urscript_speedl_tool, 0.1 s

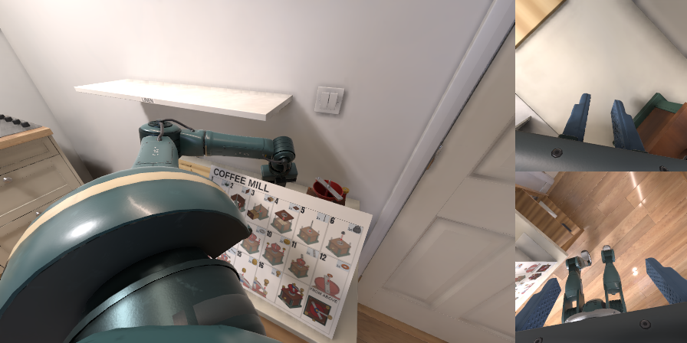R 382 139 -12, 0 100 0, 54 0 -84, 110. L 66 433 527, -1 93 36, 99 -3 11, 28. Base. Head 57 34. Camera 557, 0 56 83, 100 0 0

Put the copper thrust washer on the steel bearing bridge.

speedl(in_tool([0.000, 0.000, 0.000, 0.00, 0.00, 0.00]), a=5) # right
rq_move(0) # right
speedl(in_tool([0.092, -0.201, 0.093, 0.18, -0.18, 0.10]), a=5) # left
rq_move(190) # left
set_base([0.000, 0.000, 0.00])
set_head([0.00, 0.00])
